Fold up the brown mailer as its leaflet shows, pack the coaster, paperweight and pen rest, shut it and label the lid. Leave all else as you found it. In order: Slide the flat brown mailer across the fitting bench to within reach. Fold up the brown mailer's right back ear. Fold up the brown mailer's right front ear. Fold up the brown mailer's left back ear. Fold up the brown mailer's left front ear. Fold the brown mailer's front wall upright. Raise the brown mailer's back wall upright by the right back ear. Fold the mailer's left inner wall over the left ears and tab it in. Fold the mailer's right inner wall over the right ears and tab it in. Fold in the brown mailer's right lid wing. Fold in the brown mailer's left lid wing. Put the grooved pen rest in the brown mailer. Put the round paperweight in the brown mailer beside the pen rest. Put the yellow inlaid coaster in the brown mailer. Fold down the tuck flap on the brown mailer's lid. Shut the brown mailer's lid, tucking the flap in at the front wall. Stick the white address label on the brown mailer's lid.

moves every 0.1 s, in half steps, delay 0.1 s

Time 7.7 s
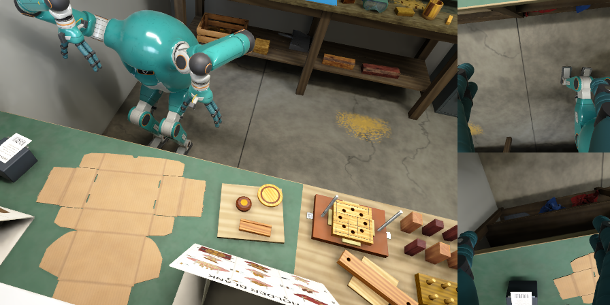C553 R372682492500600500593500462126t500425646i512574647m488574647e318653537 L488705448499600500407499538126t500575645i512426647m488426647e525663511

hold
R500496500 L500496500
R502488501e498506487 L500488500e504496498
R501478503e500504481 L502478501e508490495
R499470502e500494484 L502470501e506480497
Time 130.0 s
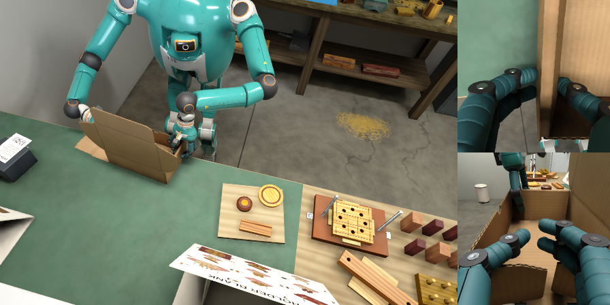C553 R421718434592513463464491407007t500488645i512513646m488511646e361711529 L473730422494599485408500538018t500533645i512497644m488498644e546675461

Li500516492m500514493
Lt500481494i500516493m500514494
Li500516493m500514494
L498500499502500501500t500483494
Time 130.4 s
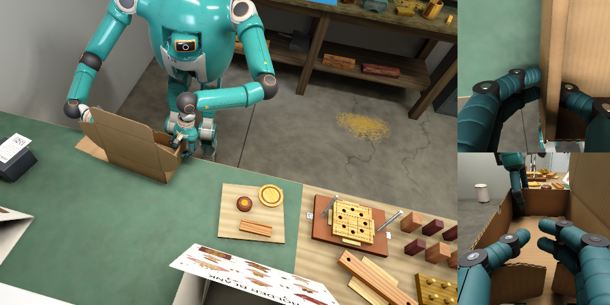C553 R421718434592513463464491407008t500487645i512513646m488511646e361711529 L474730422494599484408501538004t500523643i512502643m488502643e546675461

Lt500481493i500516491m500515493
hold
hold
L497508498
L497514498
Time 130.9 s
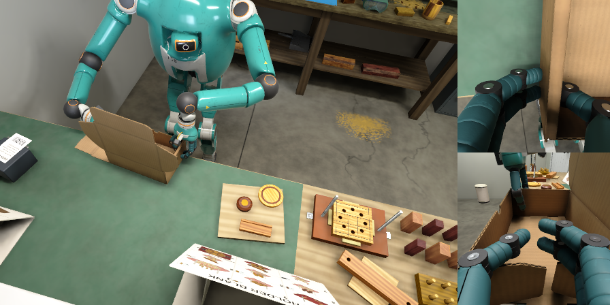C553 R421718434592513463464491407008t500487645i512513646m488511646e361711529 L474730422494599485407500538004t500524644i512503644m488503644e546675461

L496520500
L496528500
L497532501
L497534501t500479492i500514493m500513493
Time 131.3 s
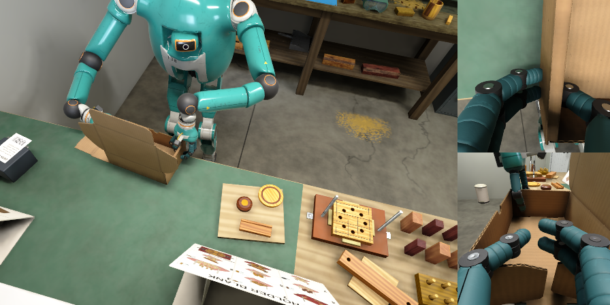C553 R421718433592513463464491407008t500488645i512513646m488512646e361711529 L474731422493599484407500538003t500524644i512504643m488504643e546675461

hold
hold
hold
R501518503t500496501i500501500m500502501
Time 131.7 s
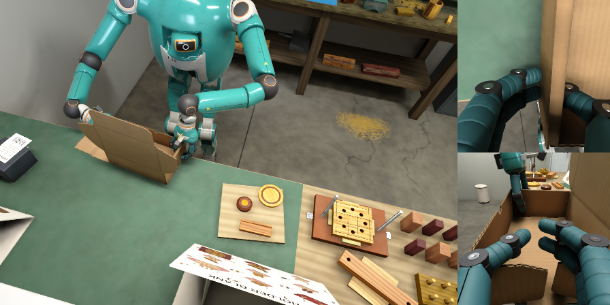C553 R421718434592513463464492407008t500488645i512513646m488512646e361711529 L474732422492598484408499538003t500523643i512503644m488503644e546676462

R501504503t500488502i500510501m500511502
R496486502t500475502i500522501m500519502
R488470505496506500500t500472500i500527500m500525500 L499526502
R474468517496526511500t500477499i500521499m500522499
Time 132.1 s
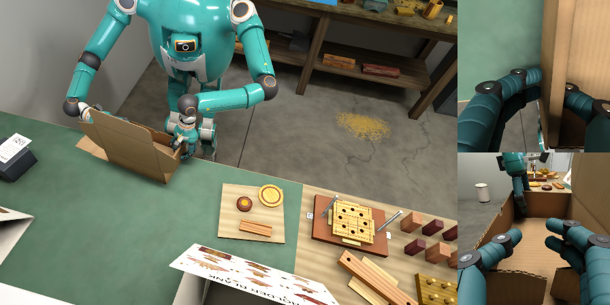C553 R420716435592514463464491407035t500473647i512526648m488524648e360711530 L474732422492599485408499538003t500523643i512503644m488503644e546676461

R460480528497548524500t500488499m500515499
R458488531498548522500t500495499
R465490528497540517500i500502500
R468492523497536517500
